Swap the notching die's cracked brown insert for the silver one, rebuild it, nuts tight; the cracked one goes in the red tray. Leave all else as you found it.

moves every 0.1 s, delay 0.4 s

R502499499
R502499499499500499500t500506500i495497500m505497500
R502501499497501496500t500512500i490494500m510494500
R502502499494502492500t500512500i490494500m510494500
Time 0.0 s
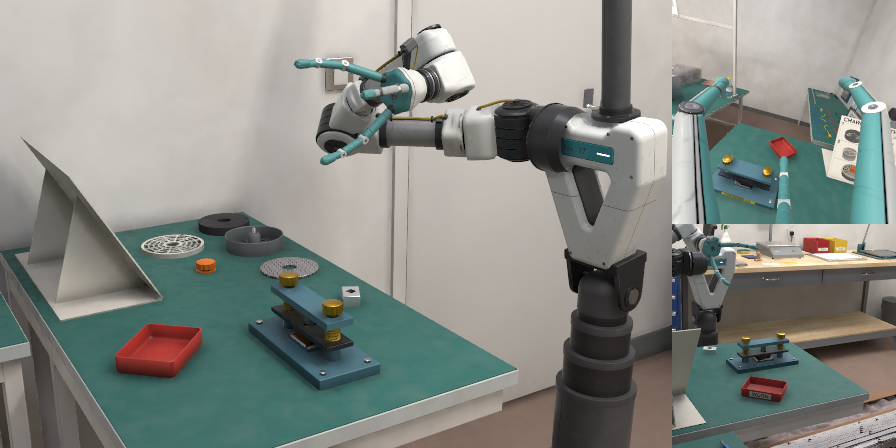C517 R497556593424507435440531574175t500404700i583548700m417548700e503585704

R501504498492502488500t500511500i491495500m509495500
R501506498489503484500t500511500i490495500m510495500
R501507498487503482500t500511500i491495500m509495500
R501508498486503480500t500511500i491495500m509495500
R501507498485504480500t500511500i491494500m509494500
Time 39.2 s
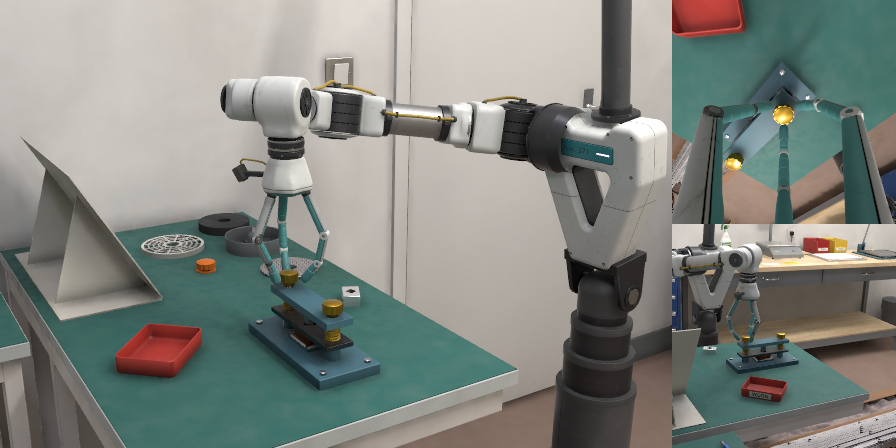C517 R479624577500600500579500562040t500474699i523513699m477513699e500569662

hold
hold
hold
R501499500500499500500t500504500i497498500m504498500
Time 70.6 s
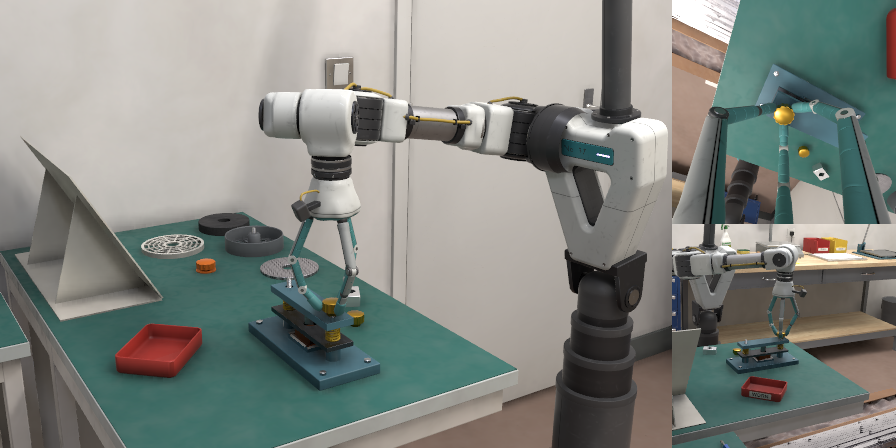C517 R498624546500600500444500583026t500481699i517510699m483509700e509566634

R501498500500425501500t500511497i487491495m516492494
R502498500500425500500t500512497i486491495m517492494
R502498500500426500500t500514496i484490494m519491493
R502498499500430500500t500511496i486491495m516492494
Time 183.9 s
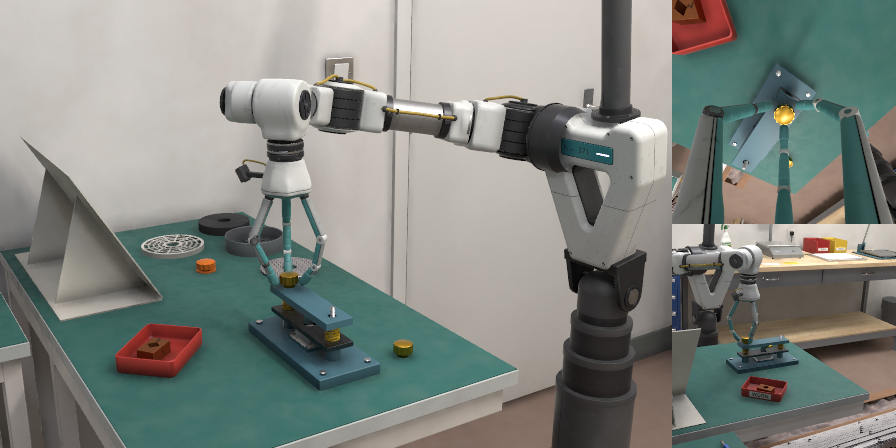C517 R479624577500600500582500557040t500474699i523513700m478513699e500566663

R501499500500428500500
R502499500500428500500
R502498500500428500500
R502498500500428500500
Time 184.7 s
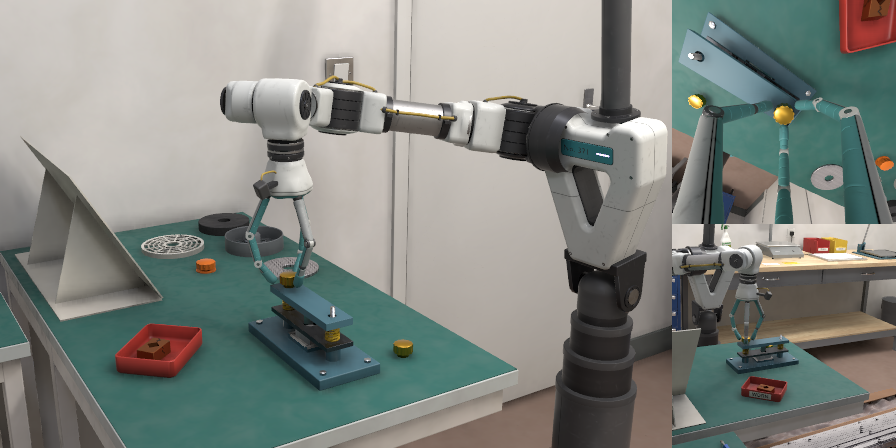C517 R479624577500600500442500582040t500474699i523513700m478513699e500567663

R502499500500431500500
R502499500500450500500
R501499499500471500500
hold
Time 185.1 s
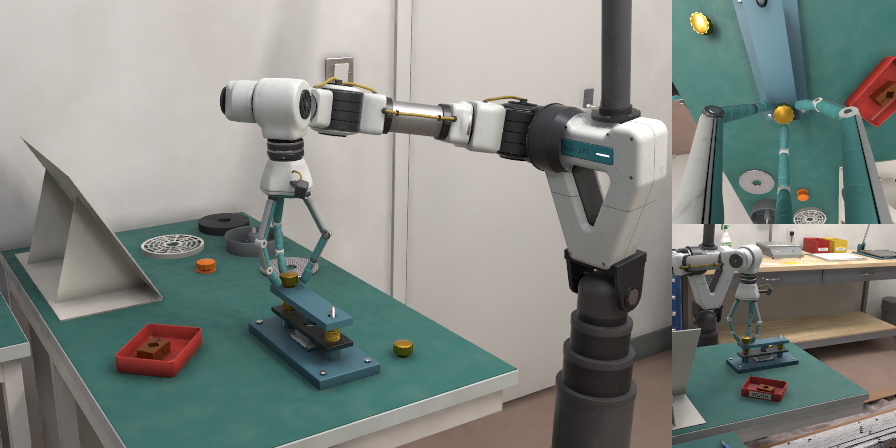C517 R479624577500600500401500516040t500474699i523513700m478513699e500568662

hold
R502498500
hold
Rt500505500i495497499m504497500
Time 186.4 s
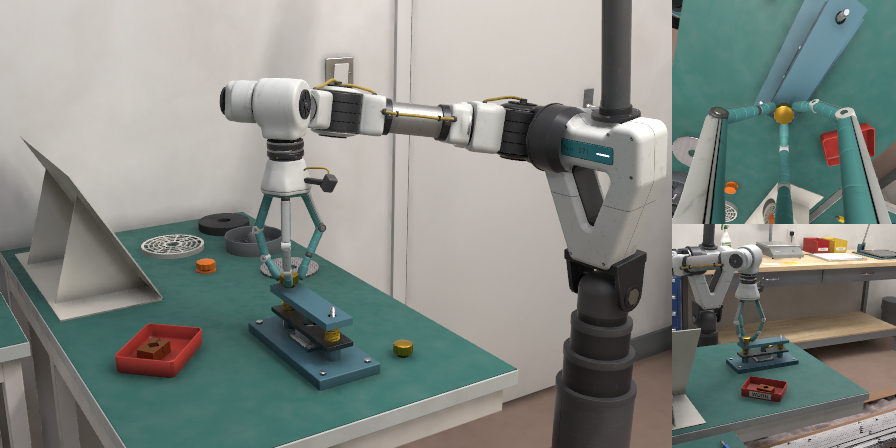C517 R479624577500600500414500449029t500479700i518510700m482510700e500568662

R501498500500571500500t500513496m516489494
R501498500500572500500
R501498500500573500500
R502498500500573500500
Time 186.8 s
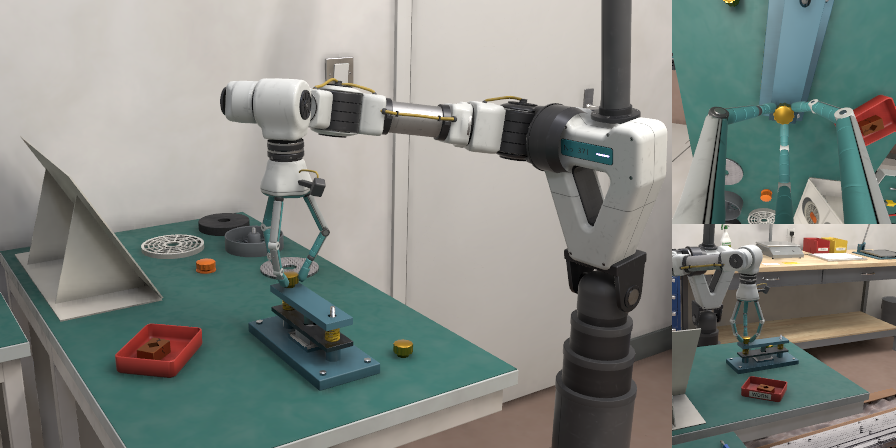C517 R479624577500600500401500489026t500481699i517509699m484510699e500568662

R502498500500573500500e501496501
R502498500500573500500
R502498500500573500500
R501498500500573500500
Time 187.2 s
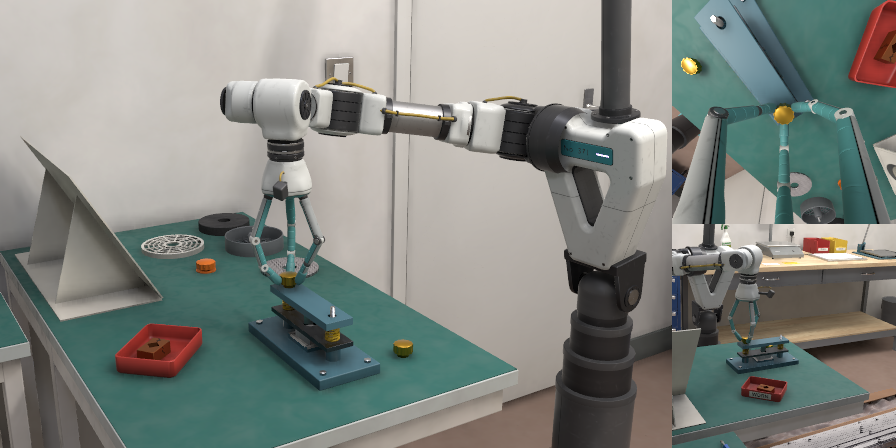C517 R479624577500600500416500554026t500481699i517509699m484510699e500567663

R501498500500573500500
R501498500500573500500
R502498500500566500500
R502498500500554500500
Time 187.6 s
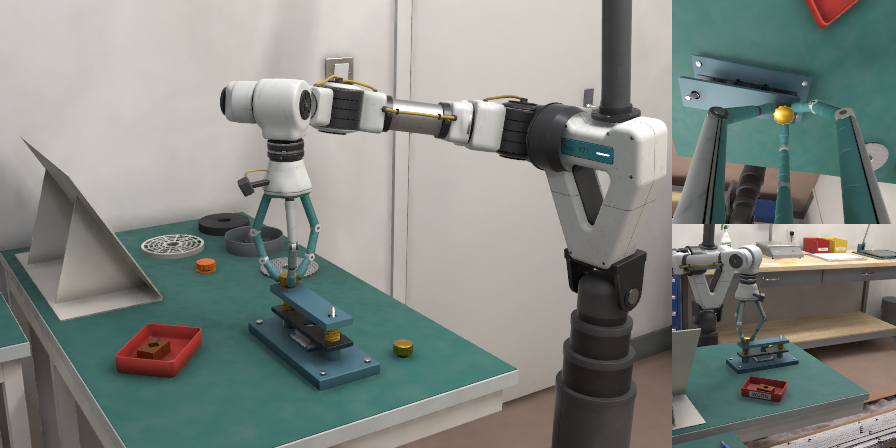C517 R479624577500600500490500600026t500481699i517509699m484510699e500566663

R502498500500543500500m515488493
R501498500501536500500
R501498500501533500500
R501498500500532500500
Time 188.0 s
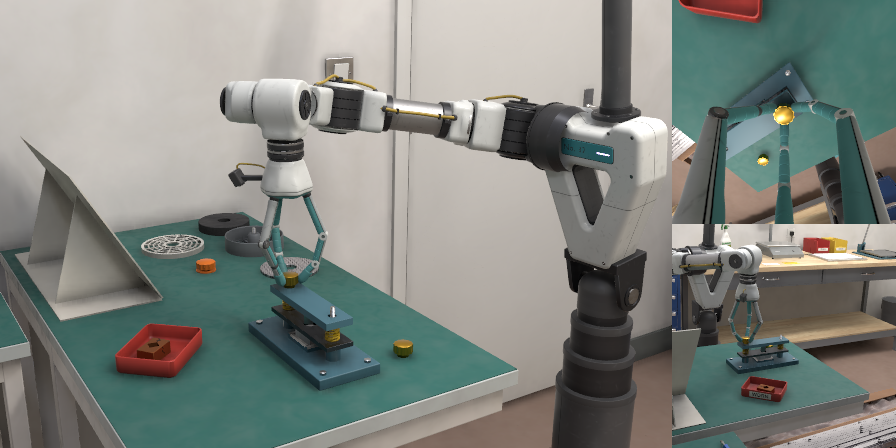C517 R479625577500600500563500577026t500481699i517509699m484510699e500566663

R502498500500532501500
R502498500500532501500
R501498500500532500500
R501498500500532500500
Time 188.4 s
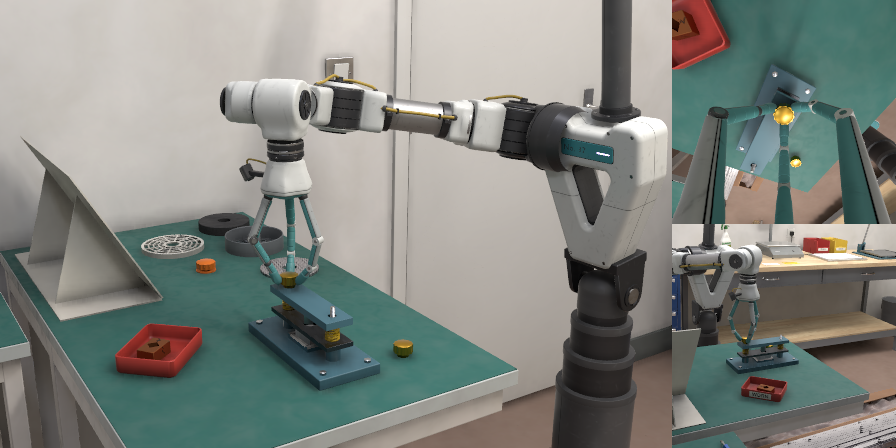C517 R479625577500600500590500543026t500481699i517509699m483510699e500566663

R501498500500532500500
R501498500500532500500
R502498500500532500500t500513496i482490493m517487493
R501498500500532500500i483491494m515487494e500498499
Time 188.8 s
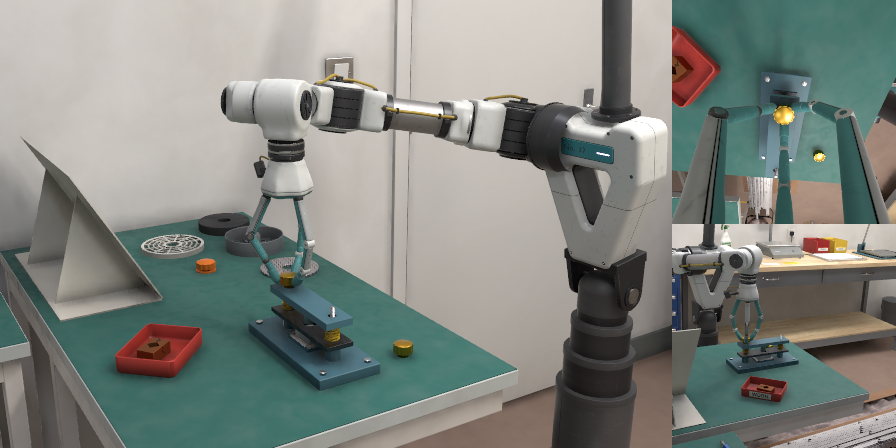C517 R479625577500600500600500509026t500481699i517509699m483510699e501566663

R501498500500532500500
R501498500500532500500
R502498500500531500500
R502498500500531500500t500514495i480489492m518486492
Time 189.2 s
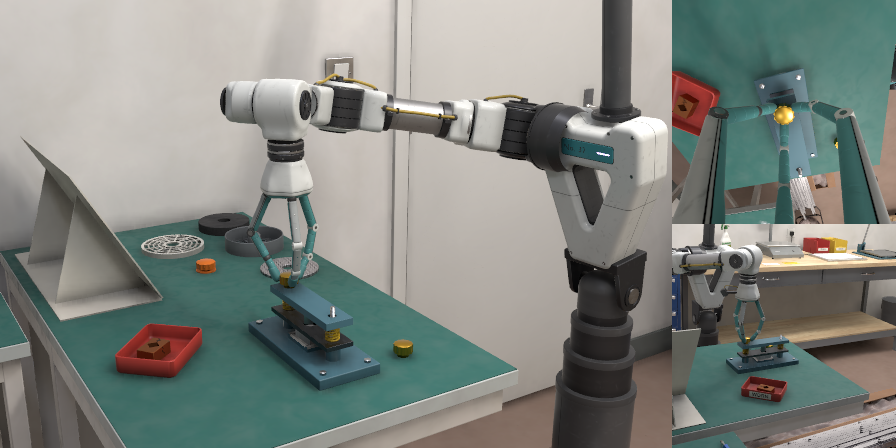C517 R479625577500600500598500478026t500481699i517509699m483510699e500566663

R502498500500532500500t500512497i482491494m515487494
R502498500500532500500t500514496i479491492m516484493
R502498500500532500500t500517495i475492491m517481492
R502498500500532501500t500519494i472493490m518478491
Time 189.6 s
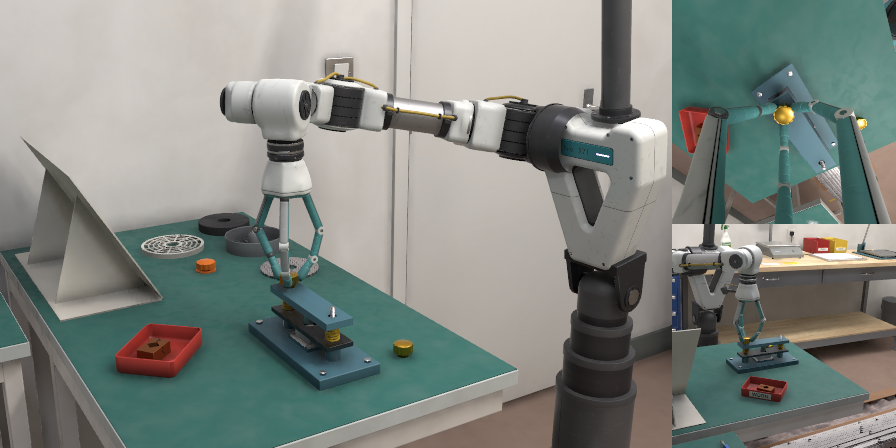C517 R479625577500600500584500446026t500481699i517509699m483510699e501565663

R501498500500529501500i472496490m517476490
R501498500500523500500i471498490m515473490
R501498500500517500500i470501490m513471490
R501498500500513500500i470502491m513469490
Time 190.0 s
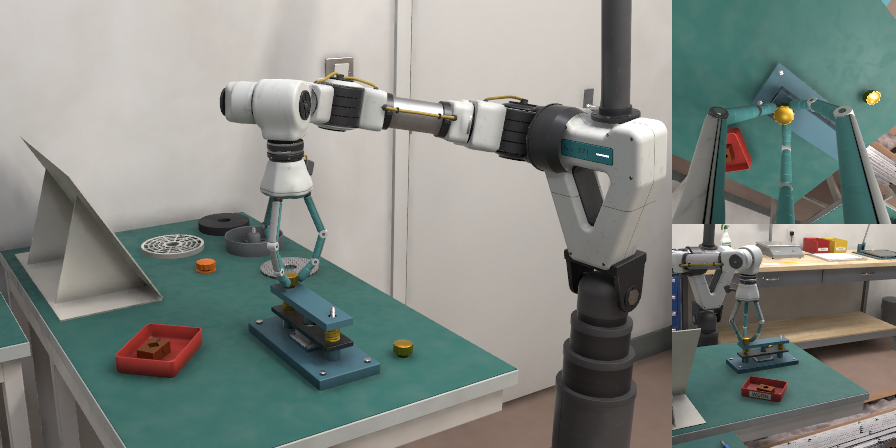C517 R479625577500600500558500418026t500481699i518505699m486513699e501565663

R501498499500512500500
R501499500500497500500i470504491
Rt501518494i469506491m513469489
hold
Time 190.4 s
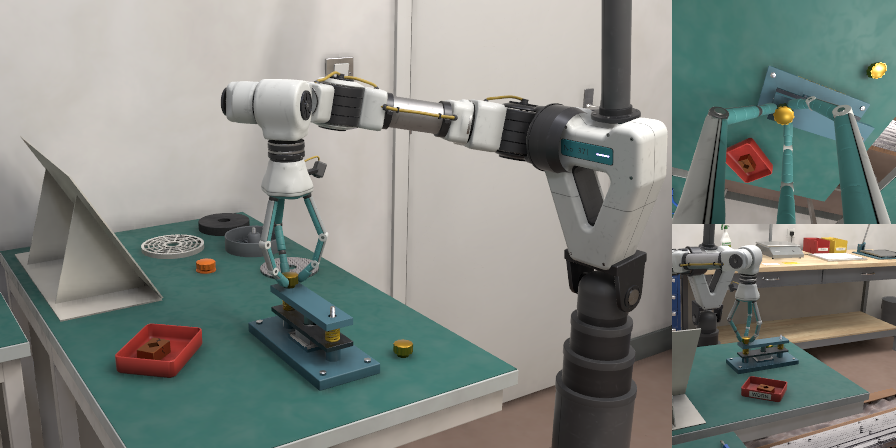C517 R479625577500600500536500407025t500481699i519502699m488515699e501564663

hold
hold
Rt500509497i487498496m510488496
Rt500499500i500499500m501500500
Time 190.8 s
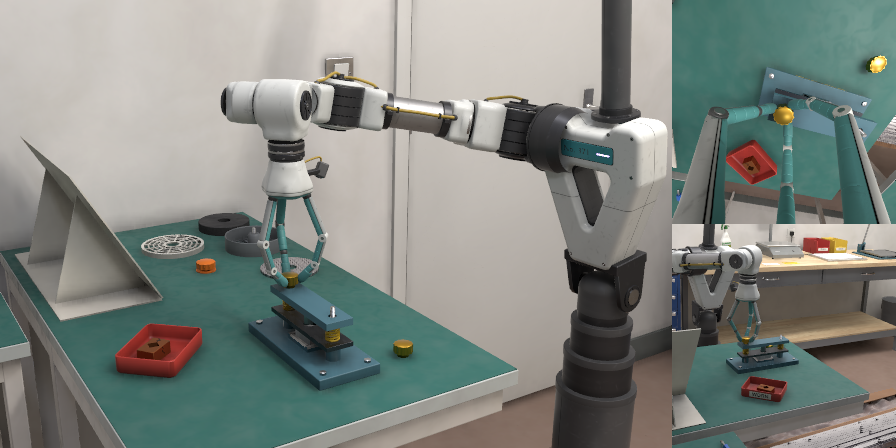C517 R479625577500600500532500405025t500481699i518504699m487515699e501564663

Ri501501500m499500500
Rt500498500i500502500m497500500
Rt500498500i500502500
Rt500497500i501503500m497500500
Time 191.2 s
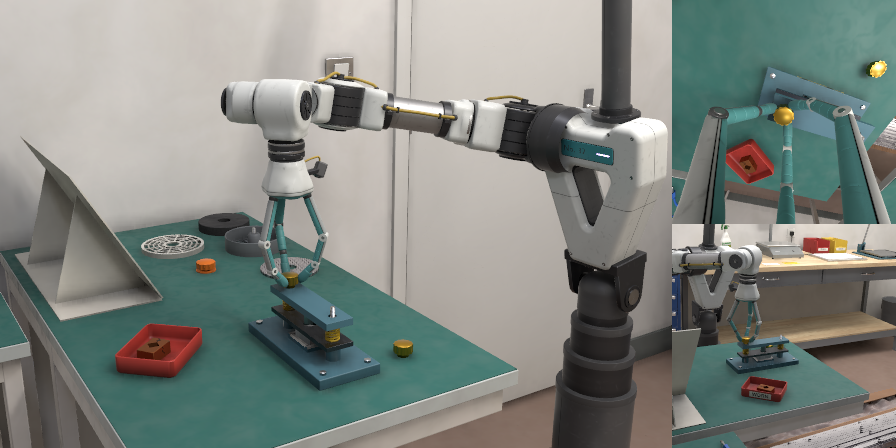C517 R479625578500600500534500406026t500481699i518504699m487516699e501565663

Rt500494500i505508500m493500500
Ri505510500m493499500
R502498500i503507500m494499500
Rt500498501i500502500m497499500
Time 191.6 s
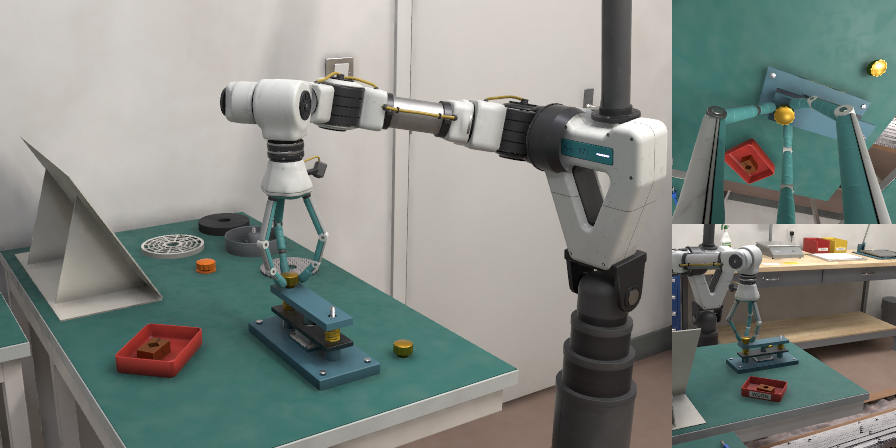C517 R479625578500600500533500406031t500479699i521504699m484517699e501565663

R502493500m499499500
R502485500m499499500
R504474499500497500500
R508465497500491500500
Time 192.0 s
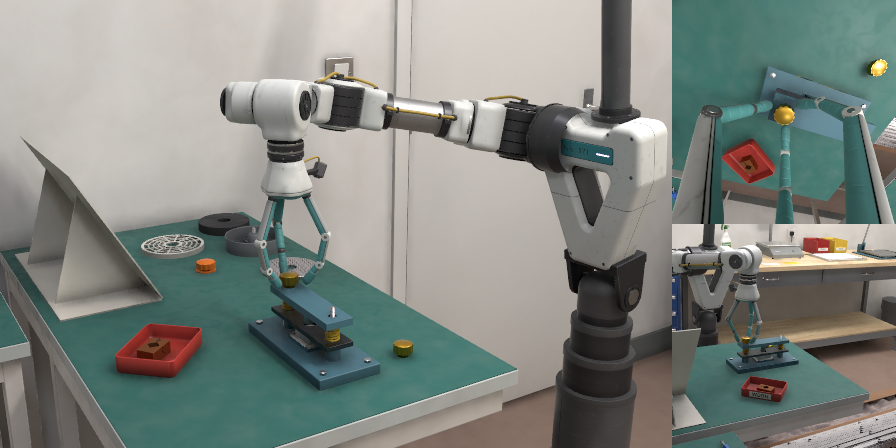C517 R479625577500600500533500406044t500473699i525514699m477515699e501565663

R515467494500479500500
R522479491500461501500
R528493489500447501500
R532504487500438501500
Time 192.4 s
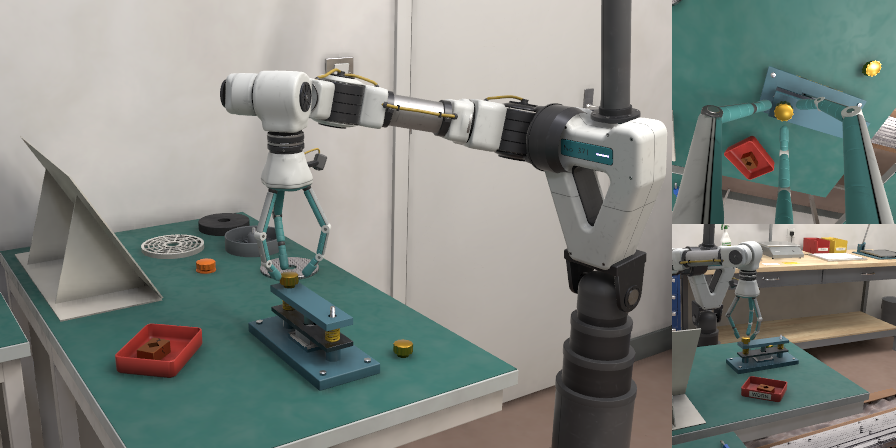C517 R480620577500600500535500406044t500471700i525514699m476514699e501563663

R534509487500435500500
R535511486500434500500
R535512486500434500500
R534512486500434500500
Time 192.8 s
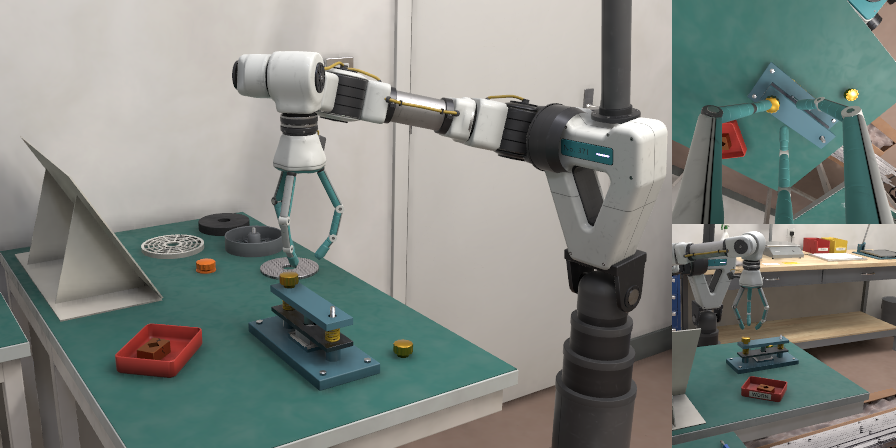C517 R486614575500600500570500428044t500471700i525514699m475514699e502560661

R534513486500433500500
R535513486500433500500
R536514486500433500500e501508488
R535514486500434500500
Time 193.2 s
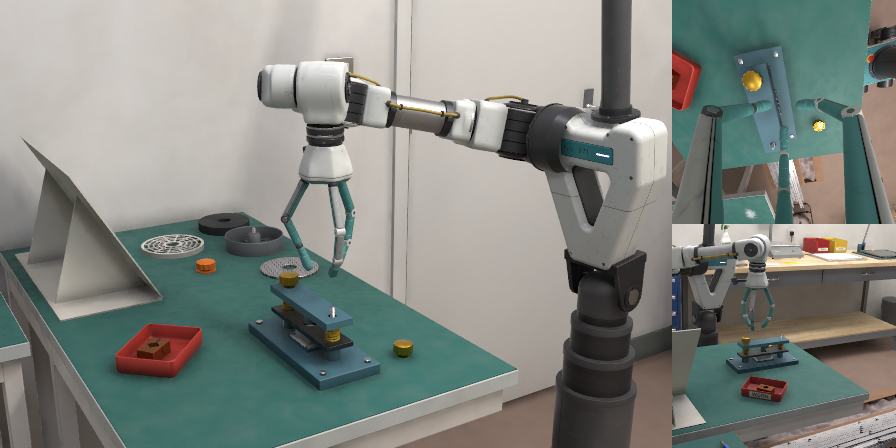C517 R496618570500600500600500492044t500471700i525514699m475514699e502562658

R535513486500433501500
R535513486500433500500
R535513486500433500500
R535514486500434500500
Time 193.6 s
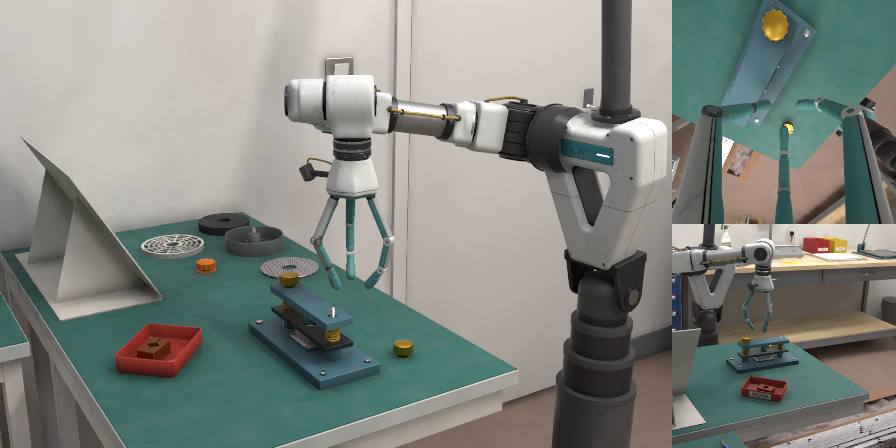C517 R507622566500600500579500561044t500471700i525514699m475514699e502565654

R531516487500440500500
R527519489500450500500
R519521493500464500500
R512521496
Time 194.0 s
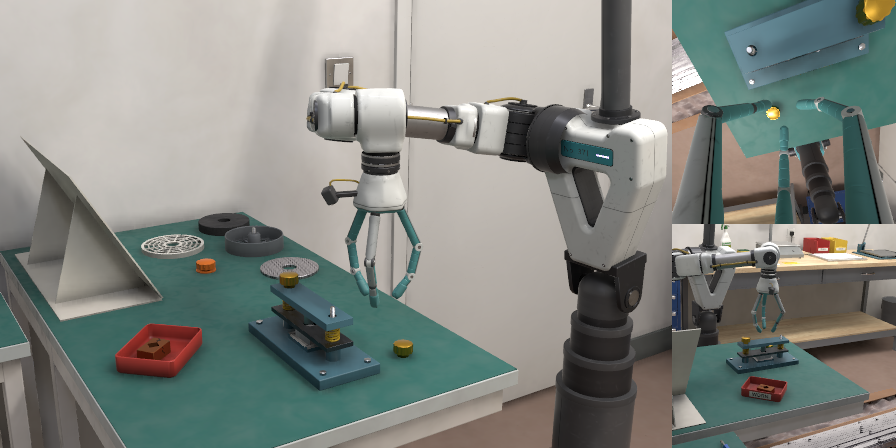C517 R518627562500600500518500598044t500471700i525514699m475514699e503568649

R505517498
R503511500500497500500
hold
hold
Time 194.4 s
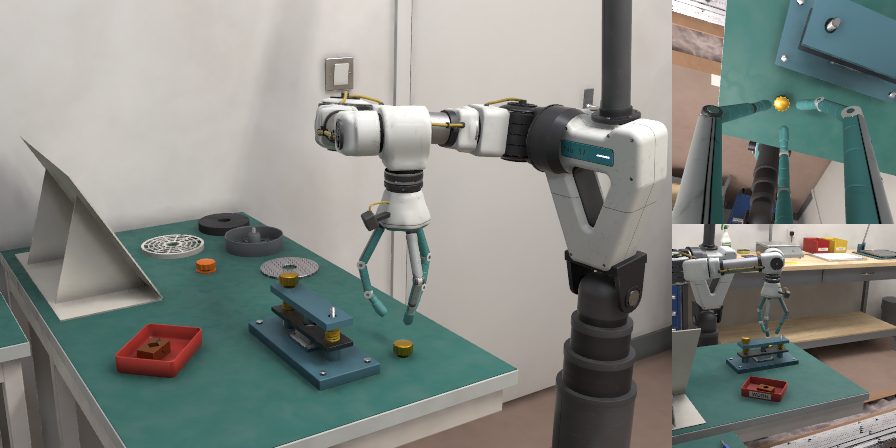C517 R525632558500600500469500595044t500471700i525514699m475514699e504571644

hold
hold
R501505500
R502512500
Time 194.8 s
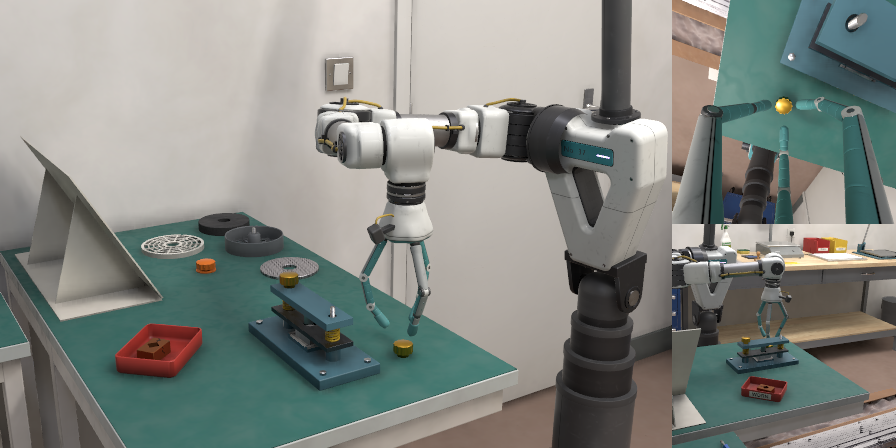C517 R526637558500600500461500592044t500471700i525514699m475514699e504574643

R502520501
R502523500
R501522500
R501517500
R501511500
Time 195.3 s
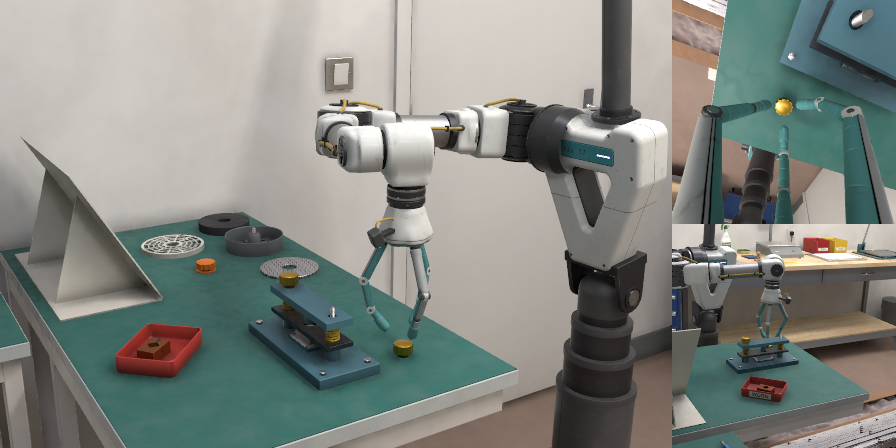C517 R526639558500600500461500592044t500471700i525514699m475514699e504575644

hold
hold
hold
hold
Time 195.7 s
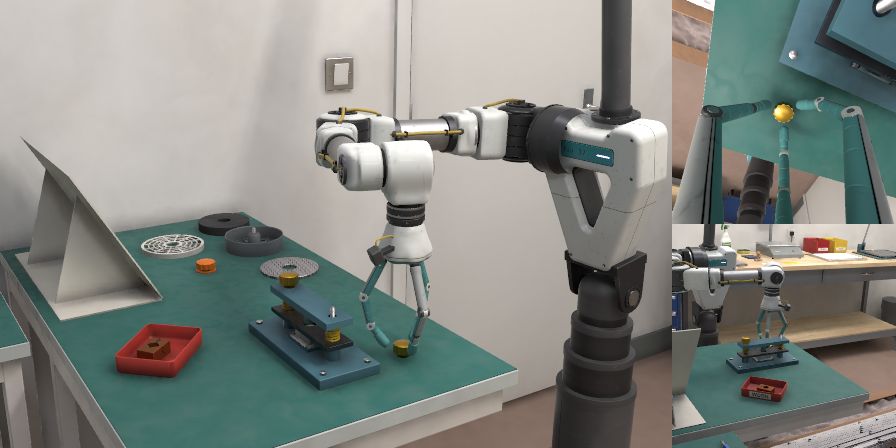C517 R526645558500600500461500592044t500471700i525514699m475514699e503578644

Rt500503500i498499500m502499500
Rt500505500i496498500m504498500
Rt500505500
Rt500505500i496498500m504498500
Rt500505500i496498500m504498500
Rt500505500i496498500m503498500
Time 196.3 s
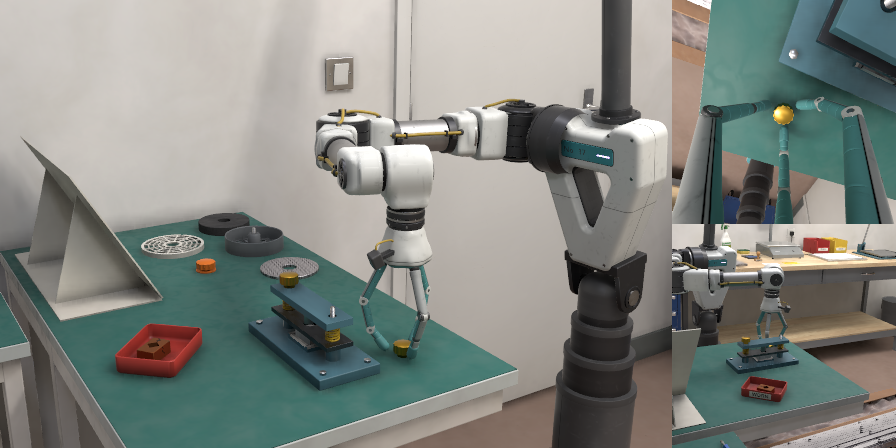C517 R526647558500600500461500592043t500472700i524514699m476514699e503579644

Rt500500499i496498500m503498500
Rt500504499i497498499m503498499
Rt500510497i489493496m511493496
Rt500517495i482490493m519489493
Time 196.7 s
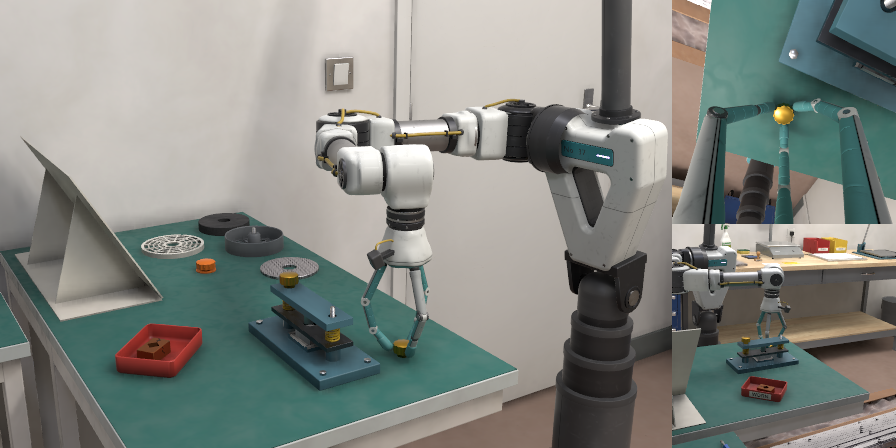C517 R526647558500600500461500592033t500478700i520511699m480512699e503579644

R502497500t500517494i480488492m521488492
R502490500
R501482500t500515495
R499474499500497500500i481487492
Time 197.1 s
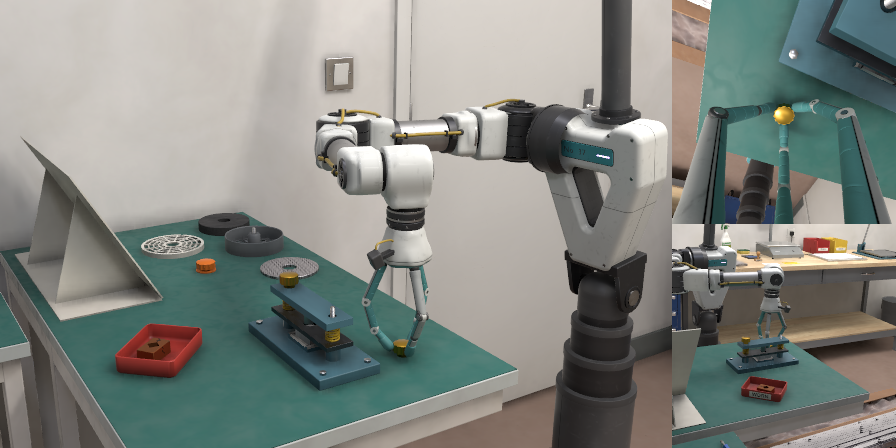C517 R526647558500600500461500592028t500480699i517510699m482511699e503579644

R496469498500493500500
R493470496500483500500
R490473495500474500500
R488477494500465500500
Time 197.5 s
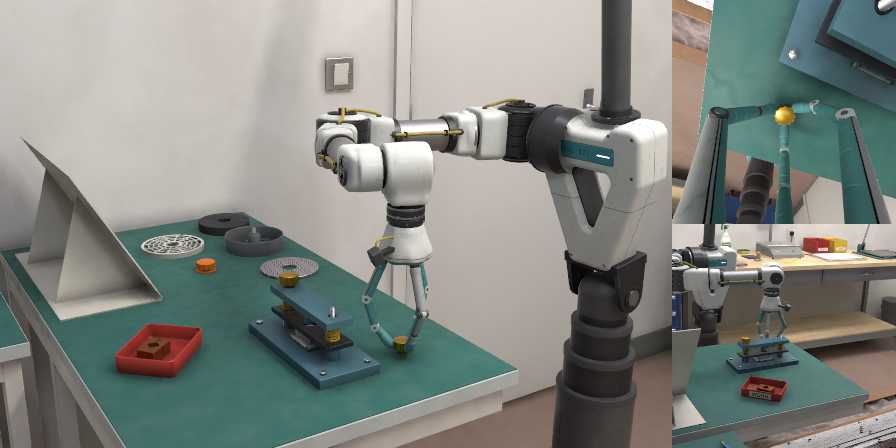C517 R526645558500600500461500592026t500482698i517510699m483511699e503578644

R485478493500461500500
R484478493500459501500
R483478492500458501500e503489497
R484478492500458501500e504488495
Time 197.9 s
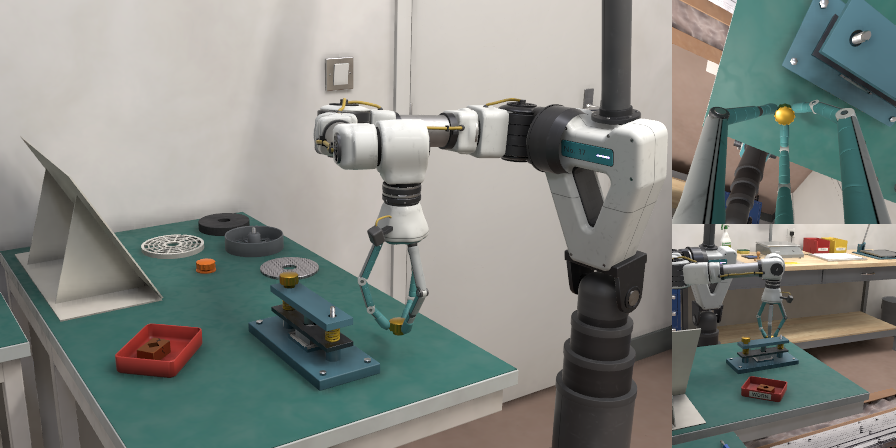C517 R524637558500600500452500588026t500482698i517510699m483511699e504574643

R484478492500458500500
R485480493500458500500
R485482493500458500500
R483481493500457501500
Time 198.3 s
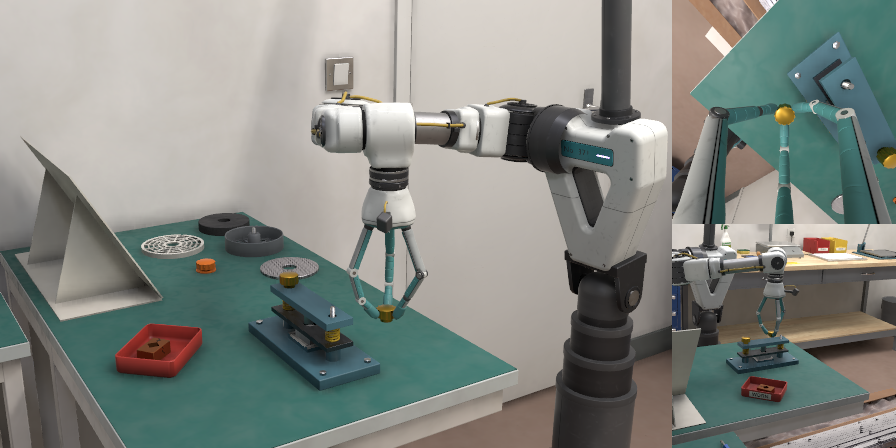C517 R519630555500600500417500556026t500482698i517510699m483511699e505571642

R481480492500457501500
R481480491500457501500
R481483491500458500500
R482485492500458500500
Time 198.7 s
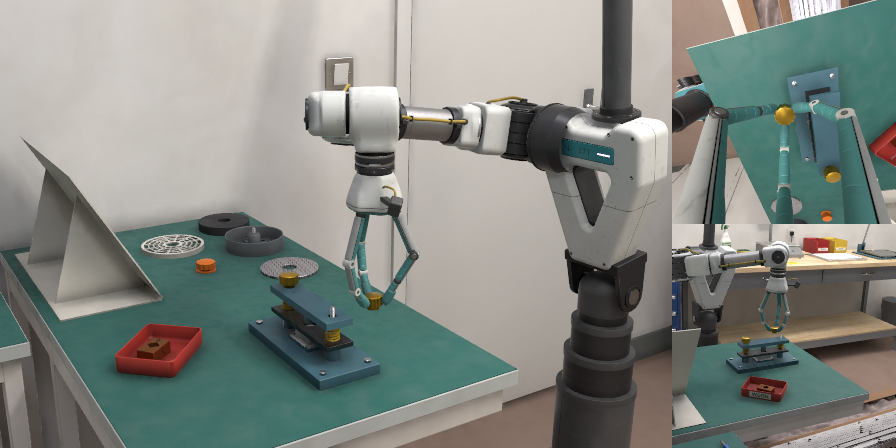C517 R513624553500600500401500513026t500482698i517510699m483511699e506568640

R483486493500458501500
R484487493500458501500
R485489493500459501500
R487495494500464500500
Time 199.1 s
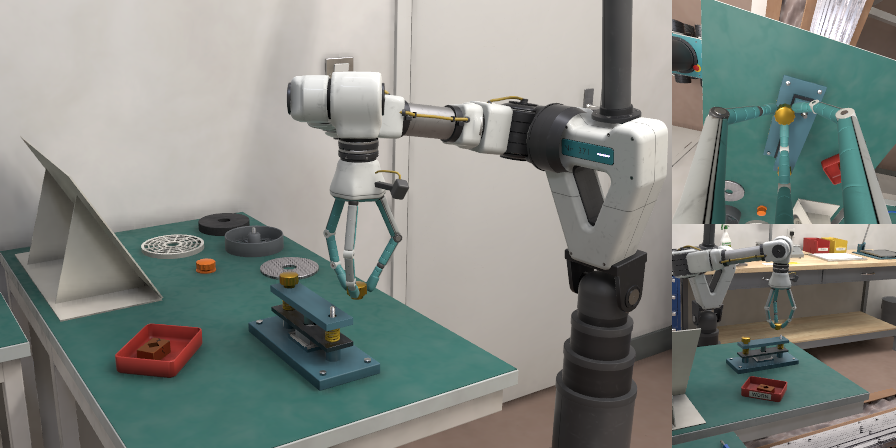C517 R507618550500600500406500467026t500482698i517510699m483511699e508565637

R489503494500472500500t500514496i480487492m521488492
R493510496500482501500
R497513498
R500511500
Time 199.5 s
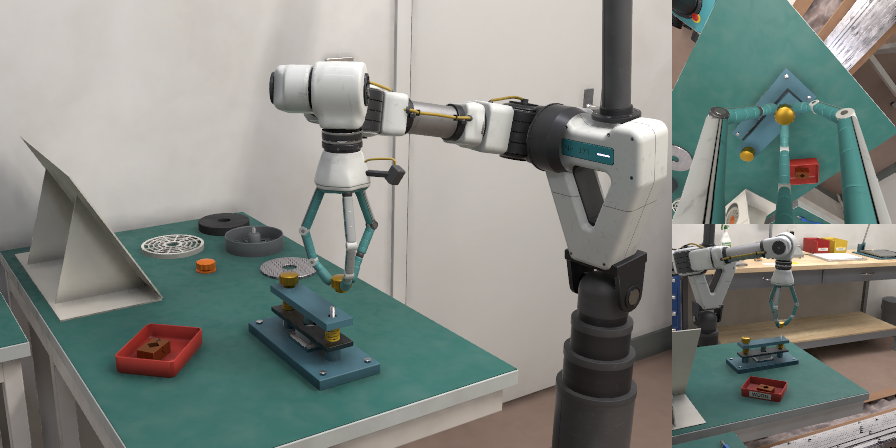C517 R501614548500600500430500428026t500482698i517510699m483511699e509563634

hold
hold
hold
hold
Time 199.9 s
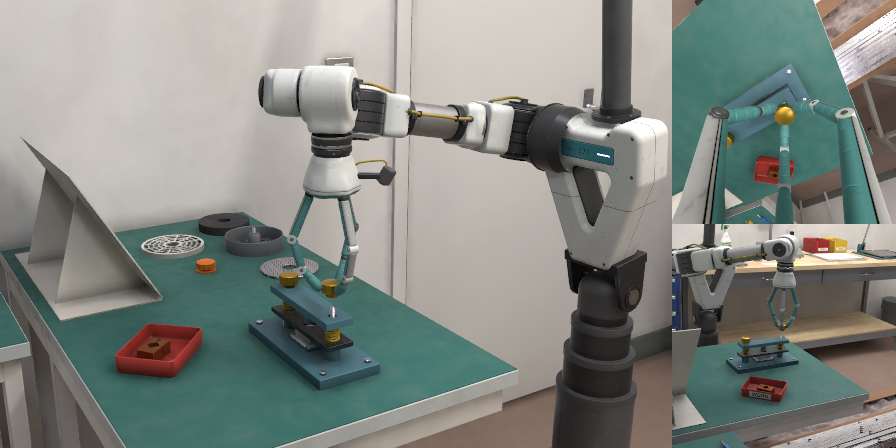C517 R498616546500600500449500414026t500482699i517510699m483511699e510564633

R502499500500500499500
hold
R502501500
R503504499
